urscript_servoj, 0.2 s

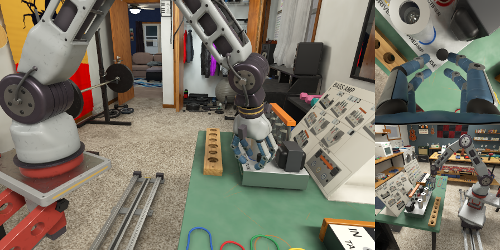R joints 69 32 109 27 31 15, 552 -514 93, 28 -8 -96, -28 -96 0, 33, tips 18 -22 146, 18 27 148, -18 21 146, -18 -21 147. Torso joints 385. Camera -29 -609 391, 83 44 -34, 47 -88 1
servoj([1.2022, 0.5672, 1.8989, 0.4687, 0.5390, 0.2647])
rq_move(189)
set_thumb([0.018, -0.022, 0.146])
set_index([0.018, 0.027, 0.148])
set_middle([-0.018, 0.021, 0.146])
set_ring([-0.018, -0.021, 0.147])
set_torso([0.385])

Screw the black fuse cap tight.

servoj([1.2285, 0.5781, 1.8765, 0.4637, 0.5581, 0.2468])
rq_move(204)
set_index([0.018, 0.019, 0.146])
set_middle([-0.018, 0.021, 0.147])
